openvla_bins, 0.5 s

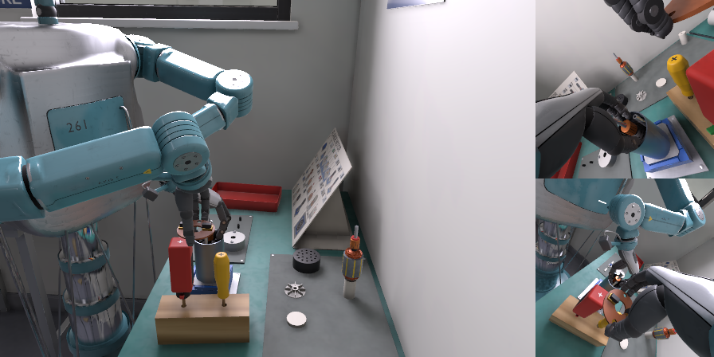R -134 89 706, -1 92 39, 5 -39 92, 65, tips 15 8 125, 24 87 126, 7 87 126. L -140 127 889, 2 92 39, -98 10 -18, 34, tips 15 -23 124, 24 -72 125, 6 -72 125. Base. Camera 619, 1 -93 -38

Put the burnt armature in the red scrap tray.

128 128 128 128 128 128 132 128 128 128 128 128 128 128 128 128 128 128 128 128 128 128 33 128 118 128 128 138 128 128 138 128 128 128 128
